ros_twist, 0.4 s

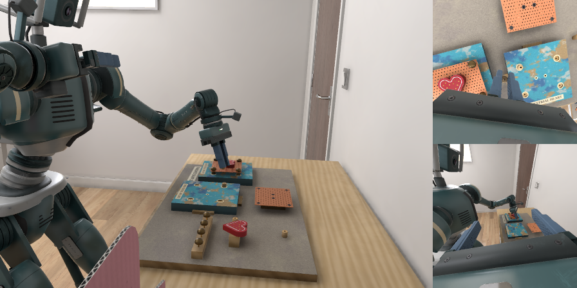R 322 -258 417, 2 100 -7, 97 -1 24, 110. L 463 261 102, 33 -10 -94, -31 -95 0, 13. Base. Camera 707 -846 458, -23 94 -25, 97 24 2

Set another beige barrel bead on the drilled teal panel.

right_twist: {linear: {x: 0.000, y: 0.000, z: 0.000}, angular: {x: 0.00, y: 0.00, z: 0.00}}
right_gripper: {position: 0.110}
left_twist: {linear: {x: -0.175, y: -0.097, z: -0.031}, angular: {x: 0.00, y: 0.00, z: -0.47}}
left_gripper: {position: 0.007}
cmd_vel: {linear: {x: 0.000, y: 0.000}, angular: {z: 0.000}}
